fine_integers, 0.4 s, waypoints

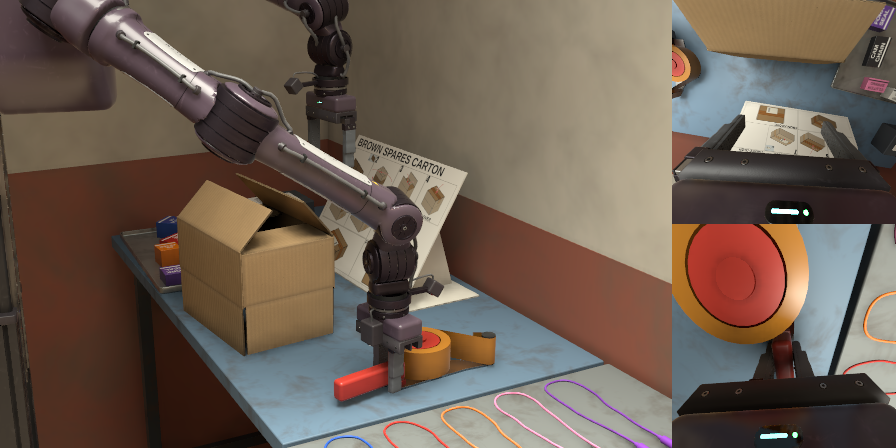R 521 -327 836, 0 0 -100, 35 -94 0, 23. L 539 82 1116, 0 0 -100, -30 95 0, 110. Base. Camera 97 -1580 1511, 25 92 -30, 96 -26 -1
52102,-32688,83564,-30857,-5634,-1,2290,53921,8184,111607,4772,-31048,68,11000,0,0,0

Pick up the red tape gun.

52117,-32672,83607,-30900,-5640,-126,0,53878,8192,111634,4776,-31054,79,11000,-15,-7,-1
